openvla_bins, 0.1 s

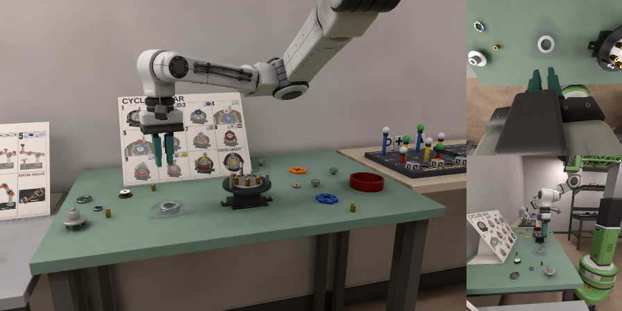R -170 12 850, 1 96 27, 92 -12 37, 17. Base. Camera 389, -1 -96 -28

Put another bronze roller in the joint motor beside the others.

128 128 128 128 128 128 46 124 146 128
